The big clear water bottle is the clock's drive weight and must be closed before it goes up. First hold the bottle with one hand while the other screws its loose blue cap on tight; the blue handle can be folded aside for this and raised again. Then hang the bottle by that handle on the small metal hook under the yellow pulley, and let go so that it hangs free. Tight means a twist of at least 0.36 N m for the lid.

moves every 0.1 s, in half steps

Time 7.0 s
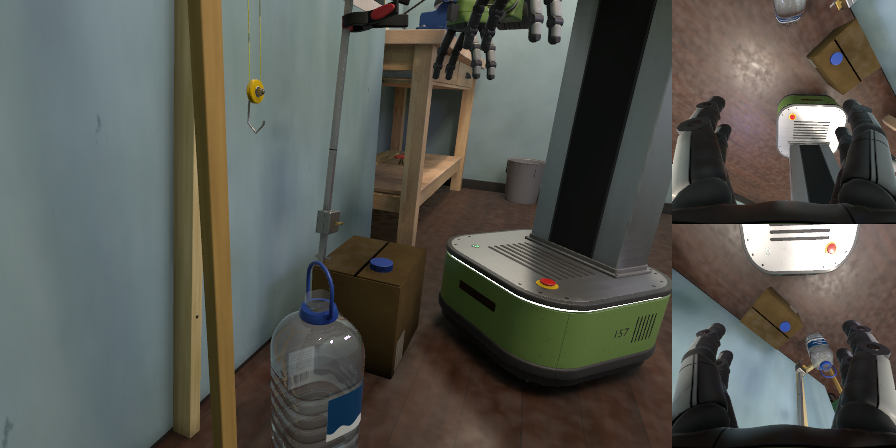C518 R568489498500600500535500406126t518426647i518574647m482574647r482426647e615445556 L565479430500600500465500594126t518574647i518426647m482426647r482574647e634441453

Lt500499500i500501500m500501500r500499500
R497506492493494505500 L488506495498508502500t500494500i500506500m500506500r500494500
R490518479483484512500 L467516487495520506500t500488500i500512500m500512500r500488500
R481530466474474521500 L446528479493532507500t500489500i500512500m500512500r500488500
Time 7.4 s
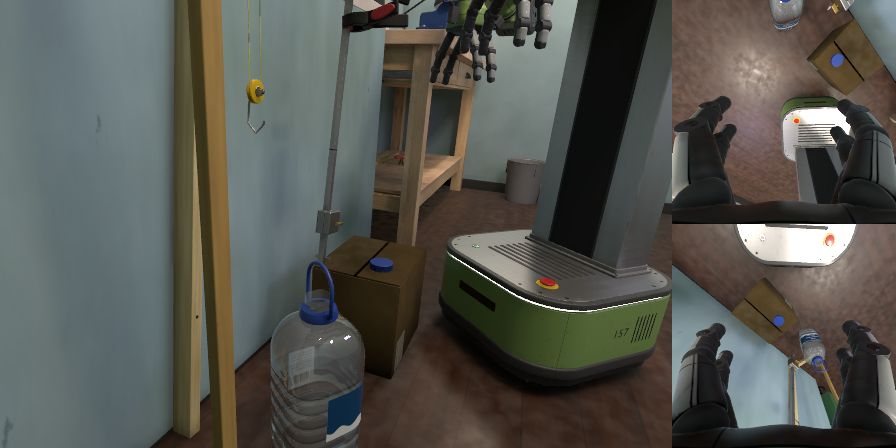C518 R566492495494599492543495410126t518426647i518574647m482574647r482426647e616449557 L560481428498600498474501597114t518565647i518435647m482435647r482565647e631444453

R476540457467468529500e511534513 L430536473491542509500t500491500i500511500m500511500r500489500e453532485
R473544451464464537500 L421542468489548511500t500494500i500511500m500511500r500489500
R473546451462464542500 L419542468487548511500t500495500i500511500m500511500r500489500
R471544449463464547500 L417540470487548511500t500495500i500511500m500511500r500489500
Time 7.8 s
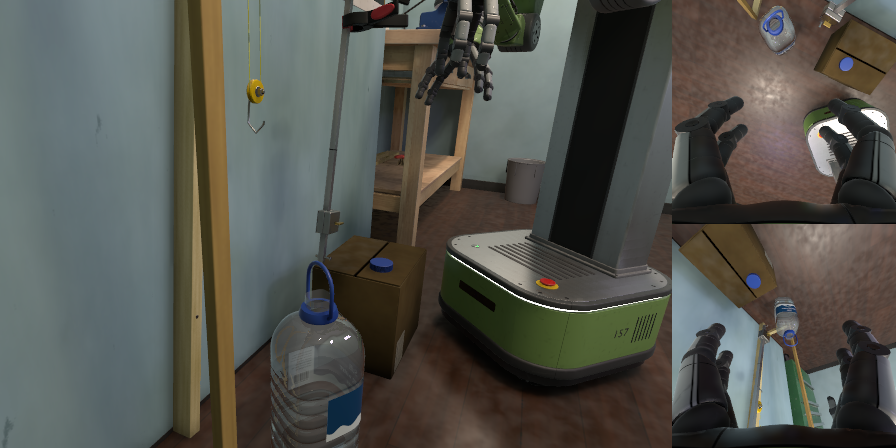C518 R559501483475590463567488427126t518426647i518574647m482574647r482426647e622458564 L543490421491599493508508599092t518556647i518448647m482448647r482552647e620451449

R471546449467466549500 L416542472485550511500t500493500i500511500m500511500r500489500
R474540455471472545500 L416544474483550510500t500492500i500511500m500511500r500489500
R480532464476478538500 L416544478483548510500t500491500i500512500m500512500r500488500
R488522477483486526500 L416542479481548510500t500491500i500512500m500512500r500488500
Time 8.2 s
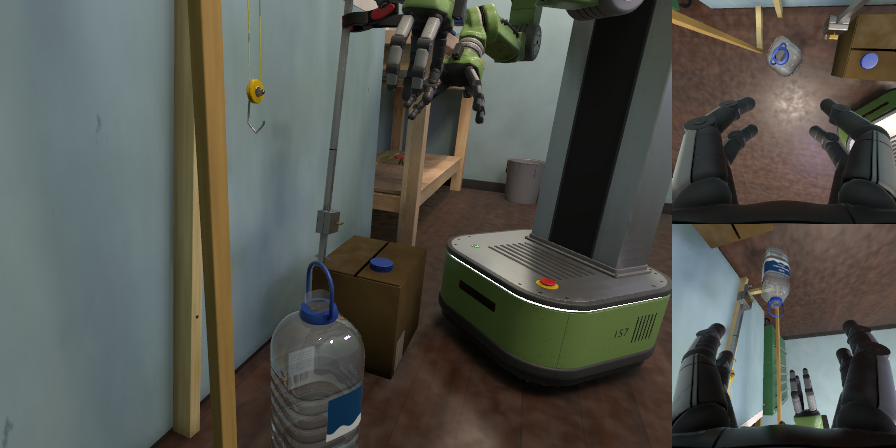C518 R553509474461571442582499443126t518426647i518574647m482574647r482426647e626464570 L524500415482598487542519589069t518547647i518461647m482461647r482539647e608455446

L415542481479548510500t500491500i500510500m500510500r500490500
L415544483479548508500t500492500i500505500m500505500r500495500
L415544485479548506500t500490500i500504500m500504500r500496500
L423540486479542506500t500499499i500503499m500503499r500497499
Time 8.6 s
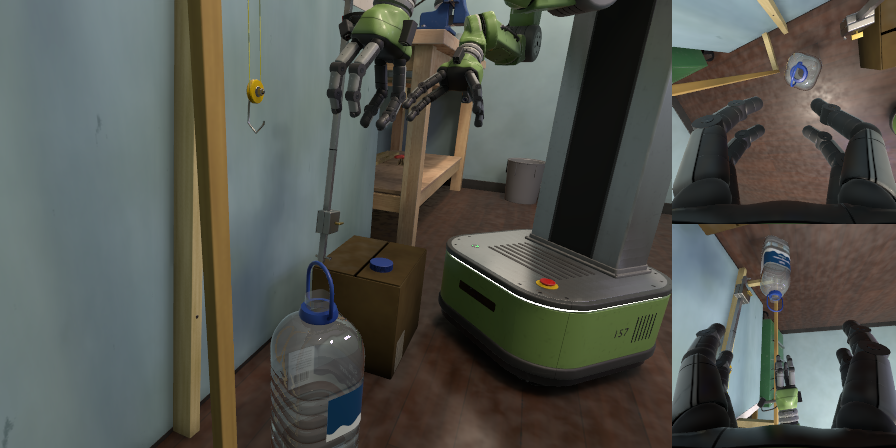C518 R553509473459569440582500443126t518426647i518574647m482574647r482426647e627464571 L505510411474595481568532565051t518536647i518469647m482469647r482531647e597454444

L437532490481534506500t500495499i500511498m500510498r500490498
L462520494487522505500t500497500i500501500m500501500r500499500
L486506499t500495500
L498500500t500499500i500497500m500498500r500502500
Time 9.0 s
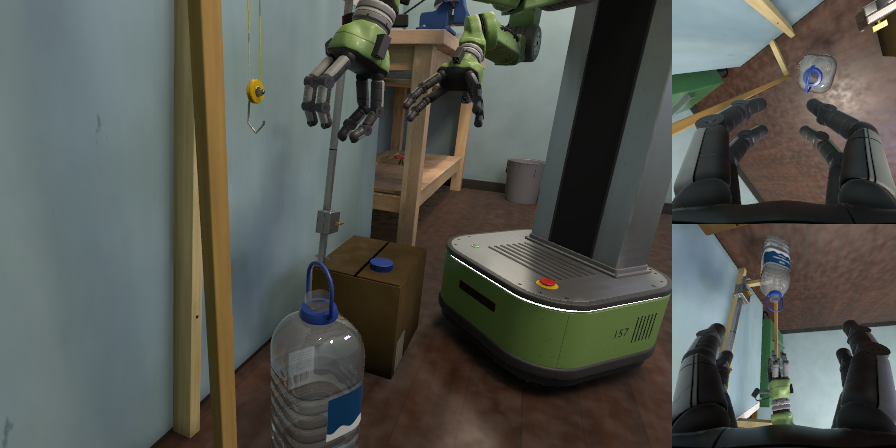C518 R553510473459569440582500443126t518426647i518574647m482574647r482426647e627464571 L498513410469593478575538554044t518532646i518472647m482472647r482528647e592452443

Lt500498500i500497500m500498500r500502500
Lt500498500
Rt500498499i500502499m500502499r500498499
Rt500490495i500510495m500510495r500490495
Rt500481488i500520489m500520489r500480489 Lr500501500
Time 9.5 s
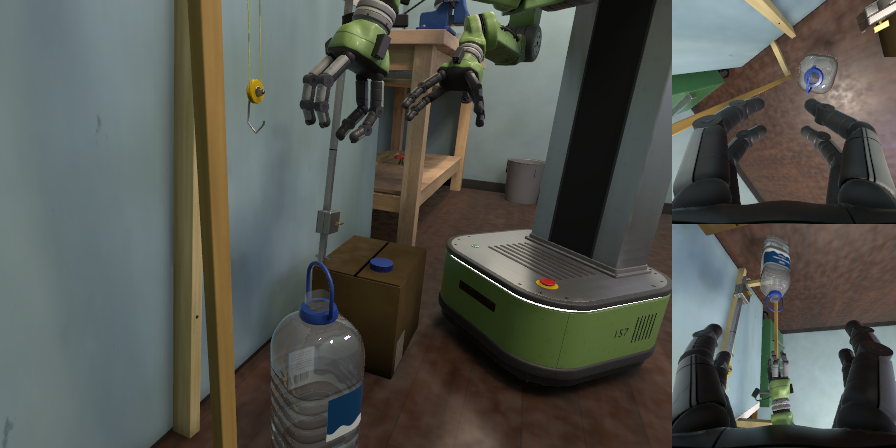C518 R553510473459569440582500443126t518420644i518579644m482579644r482421644e627464571 L498513410469592478575538554044t518530646i518470646m482471646r482529646e592452443

Rt500477483i500525484m500525484r500475484
Rt500482485i500520486m500520486r500480486
hold
hold
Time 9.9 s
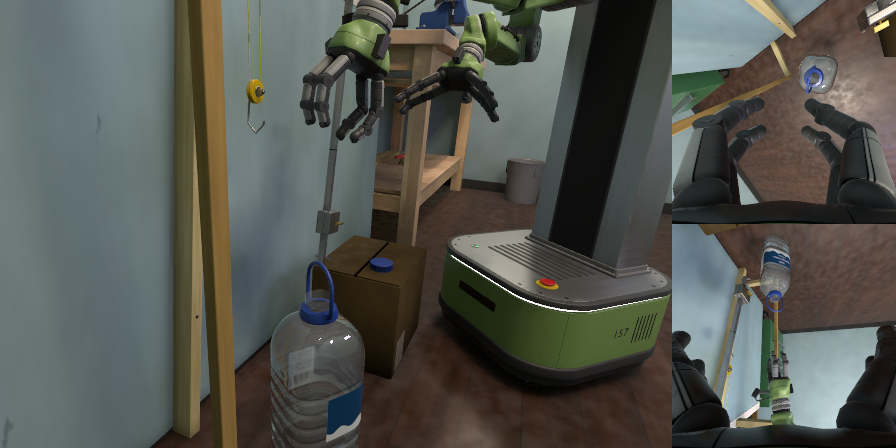C518 R553510473459569440582500443126t518399627i518601630m482601630r482399630e627464571 L498513410469592478575538554044t518530646i518470646m482471646r482530646e592452443

hold
hold
R500502500 L502502500
R500512500e500512500 L502510500e500512500
R502524500e500526500 L502522500e500524500
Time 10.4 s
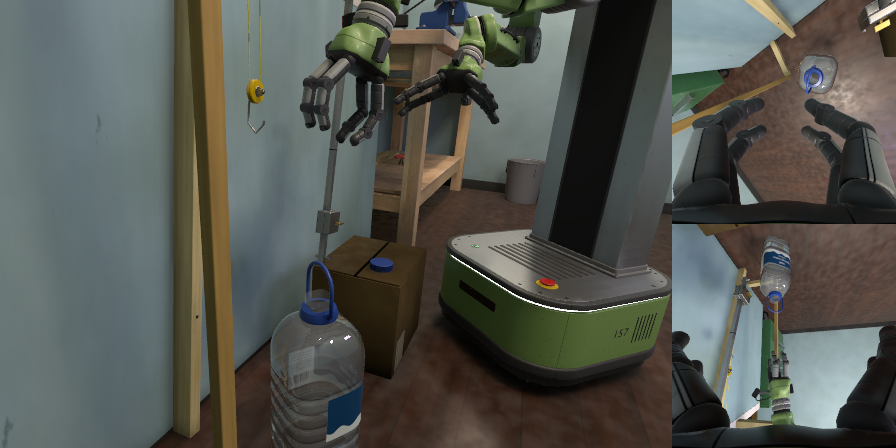C518 R553512473459569440582500443126t518399627i518602629m482602629r482398629e627465571 L498515410469592478575538554044t518530646i518470646m482471646r482530646e592453443

R502534500e500536500 L502534500e498536500
R502542500e500540500 L500542500e498540500
R502552500e500544500 L500552500500502500500e498542500
R500548500e500544500 L502548502e500542500
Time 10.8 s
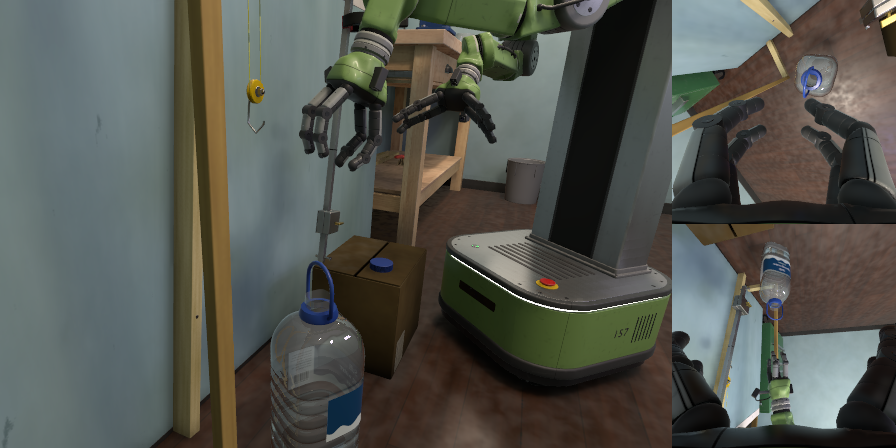C518 R553522473459569440582500443126t518399627i518602629m482602629r482398629e627474571 L498526410469592478576538553044t518530646i518470646m482471646r482530646e592461443

R500542500e500542500 L502540500e500542500
R502538500e500542500 L502538500e500542500
R502540500e500544500 L502540500e498542500
R500540500e500544500 L502540500e498542500
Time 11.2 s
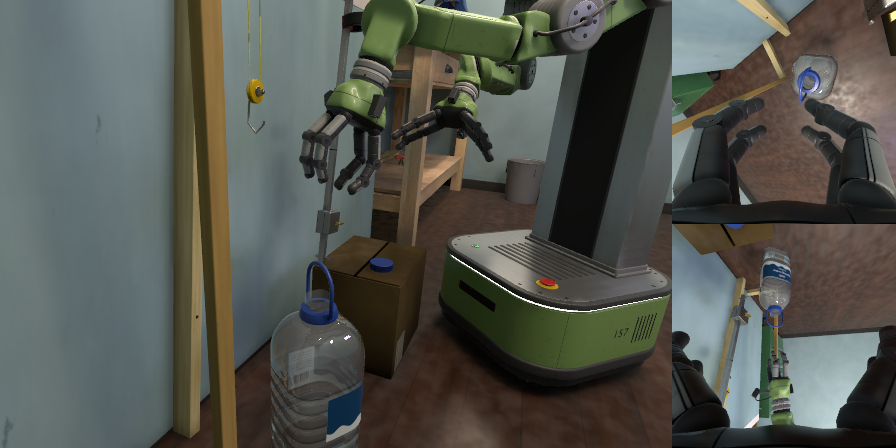C518 R553531473459569440582500443126t518399627i518602629m482602629r482398629e627483571 L498535410469592478576538553044t518530646i518470646m482471646r482530646e592471443

R500542500e500542500 L500540500e498542500
R502542500e500542500 L500540500e498542500
R502540502e500542500 L500540500e500542500
R502542502e500544500 L502542500e500542500
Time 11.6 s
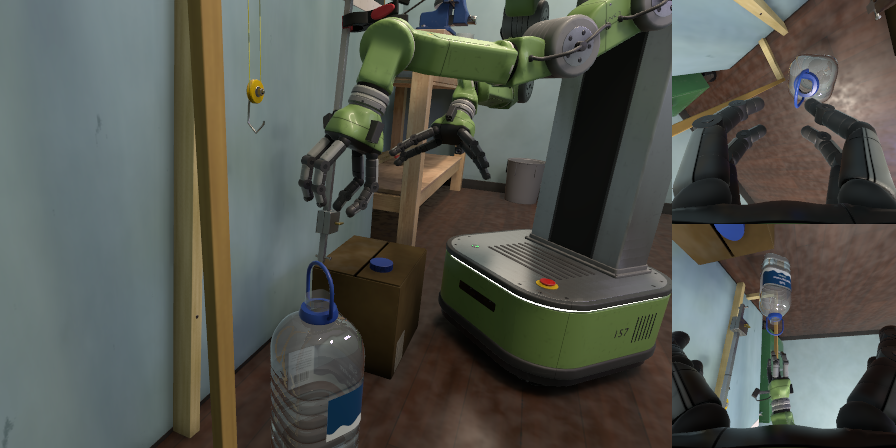C518 R553540473459569440582500443126t518399627i518602629m482602629r482398629e627492571 L498544410469592478576538553044t518530646i518470646m482471646r482530646e592480443

R500542500e500544500 L502542500e500542500
R500540500e498542500 L502540500e500542500
R500540500e500542500 L502540500e500542500
R502540500e500542500 L500538502e498542500
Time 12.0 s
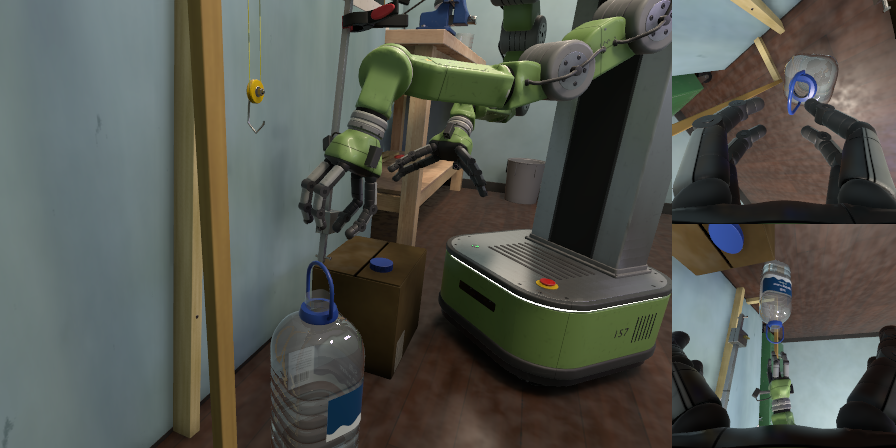C518 R553549473459569440582500443126t518399627i518602629m482602629r482398629e627501571 L498553410469592478576538553044t518530646i518470646m482471646r482530646e592489443

R502536500e500542500 L500534502e498542500
R502526500e500540500 L500526500e500538500
R500516500e500526500 L502516500e500524500
hold
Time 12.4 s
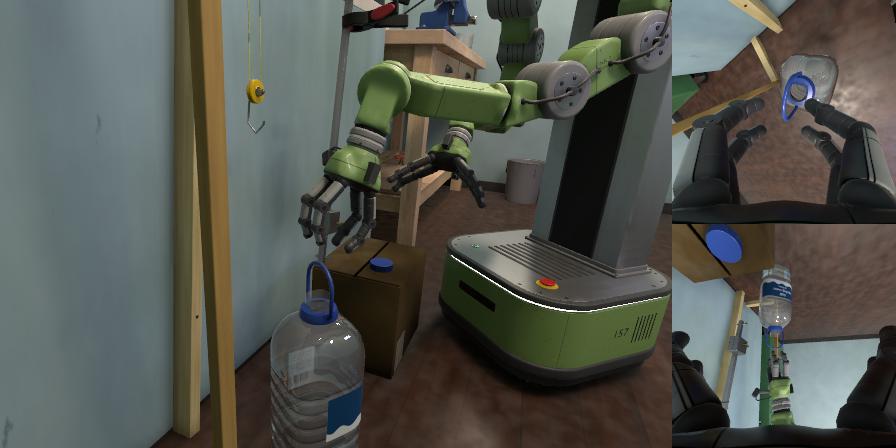C518 R553554473459569440582500443126t518399627i518602629m482602629r482398629e627509571 L498558410469592478576538553044t518530646i518470646m482471646r482530646e592497443

hold
R502500500
hold
hold
L496514496t500496500i500504500m500504500r500496500
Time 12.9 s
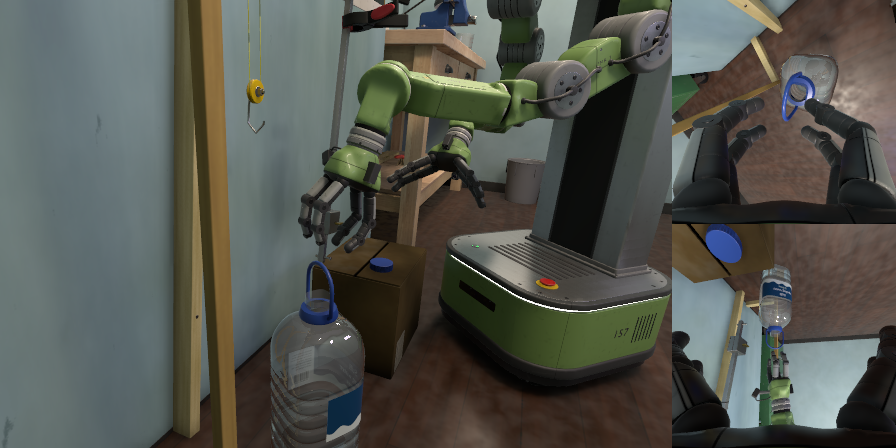C518 R553554473459569440582500443126t518399627i518602629m482602629r482398629e627509571 L498558410469592478576538553044t518530646i518470646m482471646r482530646e592497443

L491530491500502500500t500495500
L489538489500504500500i500505500m500504500r500496500
L489538489500506502500t500495500i500504500m500504500r500496500
L489536489t500495500i500504500m500504500r500496500
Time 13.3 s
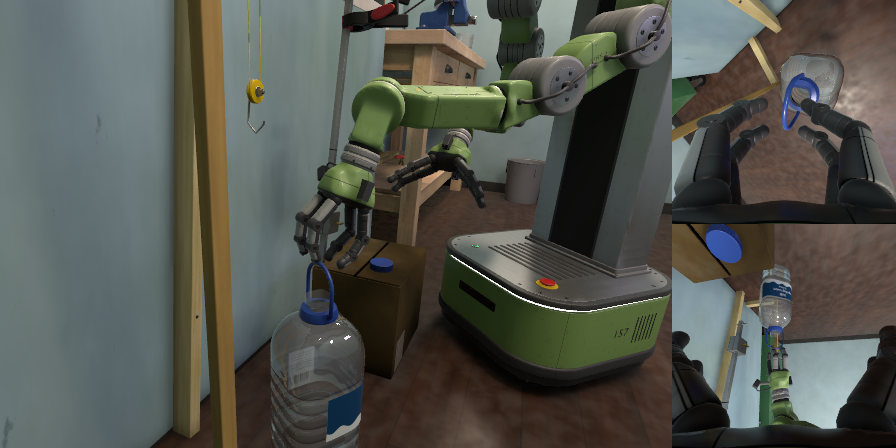C518 R553554473459569440582500443126t518399627i518602629m482602629r482398629e627509571 L496566407468593479577538551034t518525646i518475646m482475646r482526646e589495441

L491534491500504500500i500504500m500504500r500496500
L494520495t500495500i500504500m500504500r500496500
Lt500496500i500504500m500504500r500496500
Lt500496500i500504500m500504500r500496500
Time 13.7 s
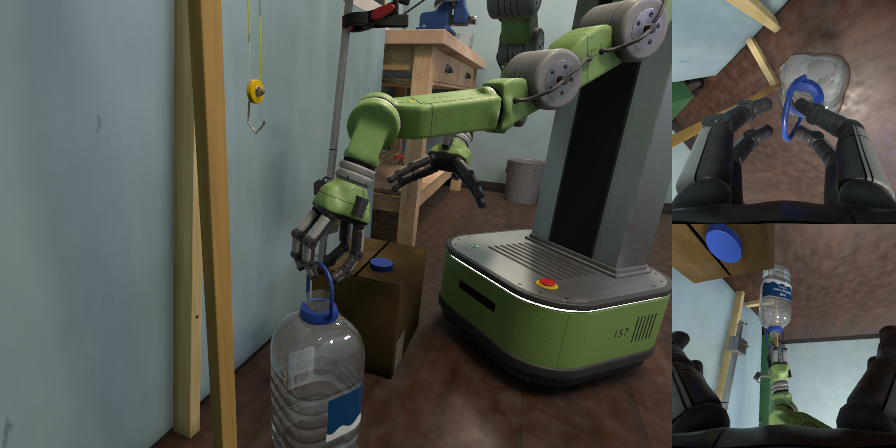C518 R553554473459569440582500443126t518399627i518602629m482602629r482398629e627509571 L494571406468593480578538550023t518518646i518479646m482480646r482521646e586493440

Lt500496500i500504500m500504500r500496500
Lt500496500i500504500m500504500r500496500
Lt500496500i500504500m500504500r500496500
Lt500496500i500504500m500504500r500496500
